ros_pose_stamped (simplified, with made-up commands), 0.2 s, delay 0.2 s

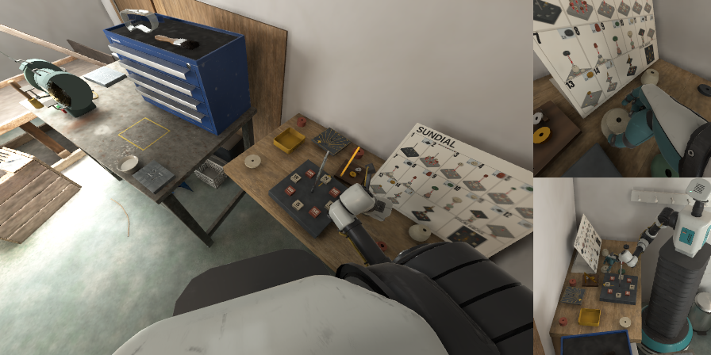R 272 -487 45, 41 -28 -87, -56 -83 0, 44, tips 15 6 125, 15 87 125, 6 43 74, -10 41 66, -22 39 60. Base. Camera 60 -23 679, 55 -14 -82, -25 -97 0
pose: {position: {x: 0.2723, y: -0.4873, z: 0.0446}, orientation: {x: 0.923, y: -0.286, z: 0.248, w: 0.077}}
gripper: {position: 0.0442}
thumb: {thumb_x: 0.0151, thumb_y: 0.0062, thumb_z: 0.1246}
index: {index_x: 0.0151, index_y: 0.0873, index_z: 0.1254}
middle: {middle_x: 0.0059, middle_y: 0.0434, middle_z: 0.0740}
ring: {ring_x: -0.0097, ring_y: 0.0405, ring_z: 0.0656}
little: {little_x: -0.0215, little_y: 0.0393, little_z: 0.0595}
base: {forward: 0.0000, left: 0.0000, turn_left: 0.000}

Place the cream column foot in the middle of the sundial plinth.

pose: {position: {x: 0.2726, y: -0.4866, z: 0.0270}, orientation: {x: 0.923, y: -0.285, z: 0.248, w: 0.077}}
gripper: {position: 0.0443}
thumb: {thumb_x: 0.0150, thumb_y: 0.0062, thumb_z: 0.1246}
index: {index_x: 0.0150, index_y: 0.0877, index_z: 0.1255}
middle: {middle_x: 0.0058, middle_y: 0.0437, middle_z: 0.0736}
ring: {ring_x: -0.0097, ring_y: 0.0405, ring_z: 0.0657}
little: {little_x: -0.0213, little_y: 0.0394, little_z: 0.0596}
base: {forward: 0.0002, left: 0.0000, turn_left: 0.000}
